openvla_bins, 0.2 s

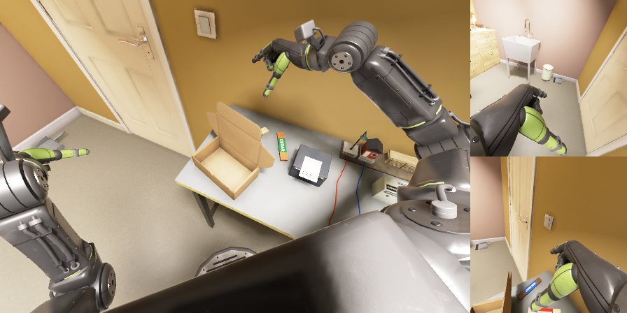R 72 -227 499, -55 37 75, -23 -93 29, 72, tips 15 -12 123, 16 105 124, 6 44 74, -10 41 66, -21 39 60. L -413 -7 413, -5 -21 98, 100 -5 4, 72, tips 15 12 123, 16 -105 124, 6 -44 74, -10 -40 66, -21 -39 60. Base. Head -18 55. Camera 614, 0 -57 -82

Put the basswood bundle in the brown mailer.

128 145 127 97 126 131 191 128 128 128 128 128 128 128 128 128 128 128 128 128 128 128 128 128 128 128 128 128 190 128 128 128 128 128 128 128 128 128 128 128 128 128 128 128 128 128 128 128 128
